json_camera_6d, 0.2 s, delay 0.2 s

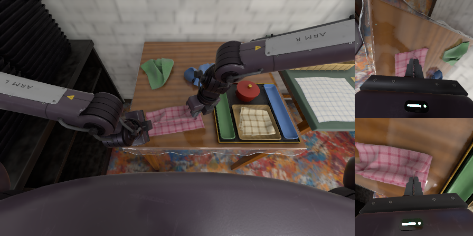R 74 -17 588, -19 43 88, 90 -29 34, 2. L -118 24 566, 15 -8 99, -21 -98 -5, 2. Base. Head 0 60. Camera 1249, 0 -50 -87
{"right": {"position": [0.074, -0.017, 0.588], "rotation": [-0.403, -0.853, 0.331, 0.895, -0.292, 0.337], "gripper": 0.002}, "left": {"position": [-0.118, 0.024, 0.566], "rotation": [-0.966, 0.200, 0.162, -0.210, -0.976, -0.048], "gripper": 0.002}, "base": [0.000, 0.000, 0.000], "head": [0.000, 1.046]}

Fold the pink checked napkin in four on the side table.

{"right": {"position": [0.077, 0.009, 0.595], "rotation": [-0.402, -0.868, 0.293, 0.894, -0.302, 0.331], "gripper": 0.004}, "left": {"position": [-0.114, 0.054, 0.571], "rotation": [-0.969, 0.186, 0.160, -0.209, -0.968, -0.137], "gripper": 0.003}, "base": [0.000, 0.000, 0.000], "head": [0.000, 1.046]}
